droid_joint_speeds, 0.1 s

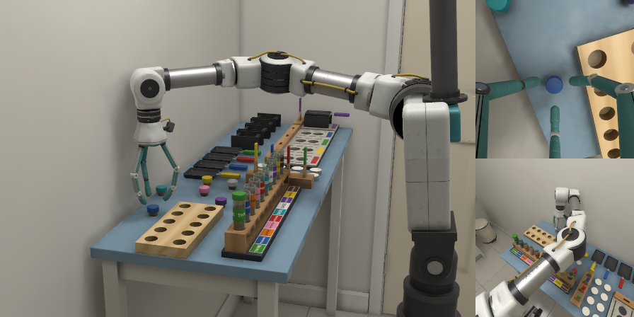R joints 105 19 -103 53 -77 87 80, 709 -83 904, 0 0 -100, -67 74 0, 52, tips 0 -32 199, 28 16 199, -28 17 200. Torso joints 271. Base. Camera 96 1334 1467, 25 -92 -29, -97 -26 0

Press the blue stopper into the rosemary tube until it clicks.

[0.00, 0.00, 0.00, 0.00, 0.00, 0.00, 0.00, 0.70, 0.000, 0.000, 0.000, 0.000, 0.000, 0.000, 0.000, 0.000, 0.000, 0.000, 0.000, 0.000, 0.00]
